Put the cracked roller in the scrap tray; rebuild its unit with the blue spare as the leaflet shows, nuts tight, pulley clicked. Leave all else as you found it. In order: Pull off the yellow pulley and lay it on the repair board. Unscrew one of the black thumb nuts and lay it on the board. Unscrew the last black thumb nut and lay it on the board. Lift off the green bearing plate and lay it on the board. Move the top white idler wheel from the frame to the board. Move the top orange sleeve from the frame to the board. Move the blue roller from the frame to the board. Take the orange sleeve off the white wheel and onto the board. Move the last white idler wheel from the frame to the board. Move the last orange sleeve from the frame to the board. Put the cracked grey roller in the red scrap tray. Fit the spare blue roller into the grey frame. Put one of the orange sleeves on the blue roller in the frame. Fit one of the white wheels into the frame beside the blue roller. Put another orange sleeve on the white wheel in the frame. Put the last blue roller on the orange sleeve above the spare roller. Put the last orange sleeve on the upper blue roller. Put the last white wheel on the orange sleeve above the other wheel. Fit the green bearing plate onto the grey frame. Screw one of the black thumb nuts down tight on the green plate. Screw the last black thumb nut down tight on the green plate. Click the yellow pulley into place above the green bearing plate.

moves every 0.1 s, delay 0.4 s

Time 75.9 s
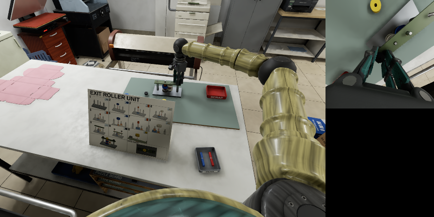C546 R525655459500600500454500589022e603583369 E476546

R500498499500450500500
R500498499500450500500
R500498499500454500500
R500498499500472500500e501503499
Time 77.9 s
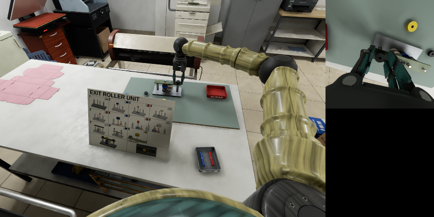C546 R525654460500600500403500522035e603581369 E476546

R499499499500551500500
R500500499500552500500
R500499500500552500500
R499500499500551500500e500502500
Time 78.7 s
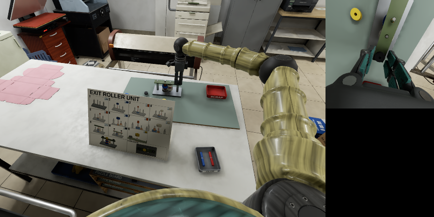C546 R525654460500600500522500597035e603581369 E476546

R499499499500551499500
R499500499500551500500
R500500499501552500500
R500499500501552500500
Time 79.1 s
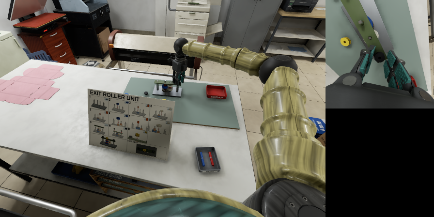C546 R525654460500600500585500553035e602581369 E476546

R499499500500551500500
R499499499500551500500e500502501
R499499499500552500500
R500499499500552500500
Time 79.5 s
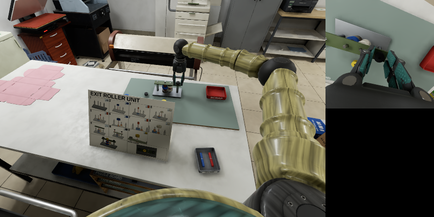C546 R525656460500600500597500478035e603583369 E476546

R500497500500551500500
R499499499500551500500e500501500
R499499499500552500500
R500500499500548500500
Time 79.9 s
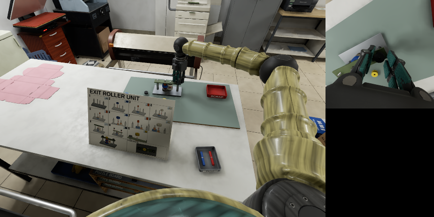C546 R525653459500600500553500415035e603581369 E476546

R500499500500530500500
hold
hold
hold
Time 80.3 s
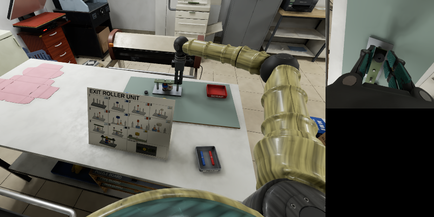C546 R525652460500600500478500402035e603579369 E476546

R499500499500500500465
hold
hold
hold
hold
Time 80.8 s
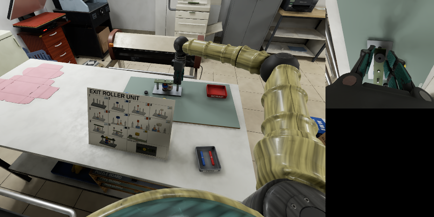C546 R525652460500600500462500408035e603579369 E476546

hold
hold
hold
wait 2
R500499499500488500500
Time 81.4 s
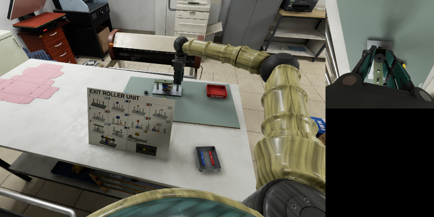C546 R525652460500600500462500408023e603579369 E476546

R500499499500467500500
R500499499500453500500
R499499499500449500500
R499499499500449500500
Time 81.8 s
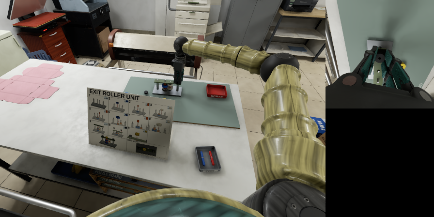C546 R525652460500600500464500407022e603579369 E476546

R499499499500449500500
R500499499500448500500
R500499499500448500500
R500499499500448500500
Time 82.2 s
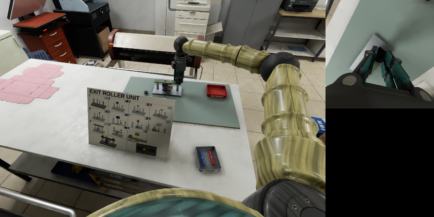C546 R525652460500600500532500405022e603578369 E476546

R500499499500448500500
R500499499500449500500
R500499499500449500500
R500499499500448500500
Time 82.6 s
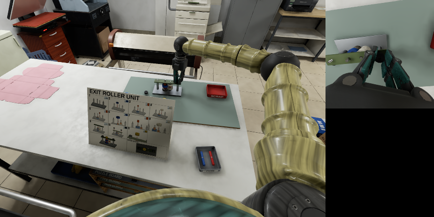C546 R525652460500600500590500456022e603577369 E476546

R500499499500448500500
R500498499500448500500
R500498499500449500500
R500498499500449500500
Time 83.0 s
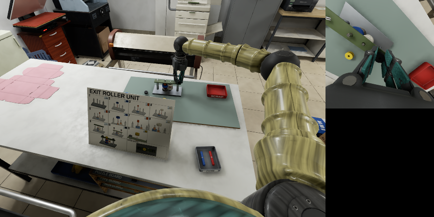C546 R525652460500600500595500532022e602577369 E476546

R500498499500448500500
R500498499500448500500
R500498499500448500500
R500498499500448500500
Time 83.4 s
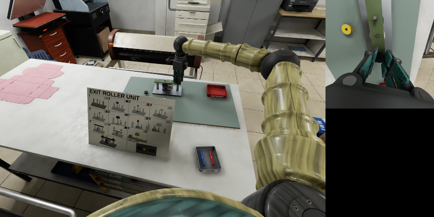C546 R525652460500600500545500589022e602576369 E476546

R500498499500449500500
R500498499500449500500
R500498500500448500500
R500498500500448500500
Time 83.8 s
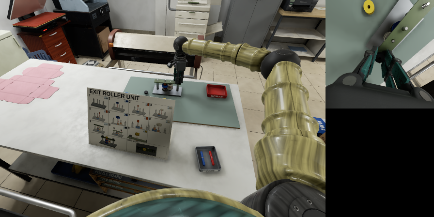C546 R525652460500600500468500595022e602576369 E476546

R500498500500449500500
R500498500500449500500
R500498500500448500500
R500498500500460500500
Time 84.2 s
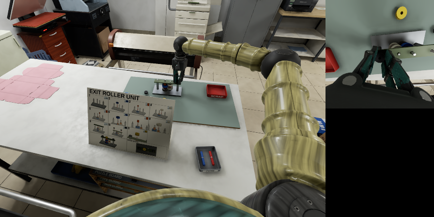C546 R525652460500600500410500544022e602575369 E476546

R500498500500481500500
hold
hold
R500498500500500500513
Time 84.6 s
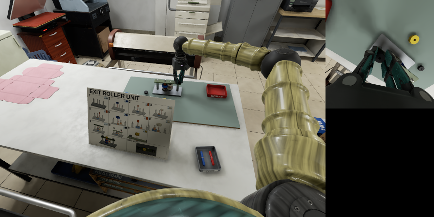C546 R525652460500600500405500470022e602575369 E476546

hold
hold
hold
R499500499500504500500
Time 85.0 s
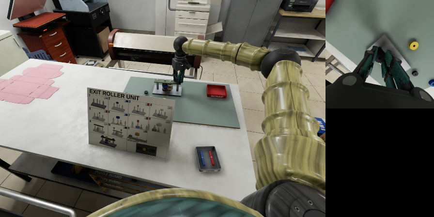C546 R525652460500600500408500461022e602575369 E476546

R499500499500522500500
R499500499500541500500
R499499499500550500500
R499499499500552500500
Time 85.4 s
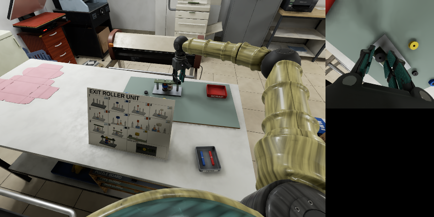C546 R525652460500600500408500462035e602575369 E476546

R500499499500552500500e501502500
R500499499500551500500
R500500500500551500500
R499500500500552500500
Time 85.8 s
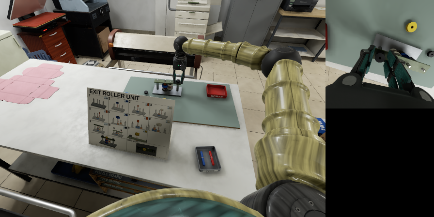C546 R525652460500600500402500522035e602574370 E476546

R499499499500552500500
R499499499500551499500
R500499499500551499500e499499500
R499499499500552500500
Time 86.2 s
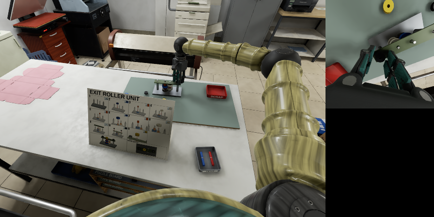C546 R525653460500600500446500584035e602575369 E476546

R500499499500552500500
R500498500500551500500
R499499499500551500500e499500501
R499499499500552500500
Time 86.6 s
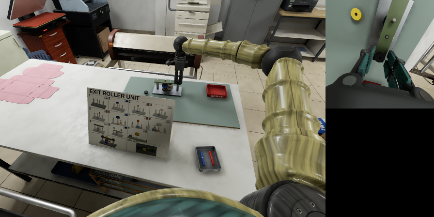C546 R525651460500600500522500598035e601571370 E476546

R500500499500552500500
R500499500500551499500
R499499500500551499500e499499500
R498499499501552500500
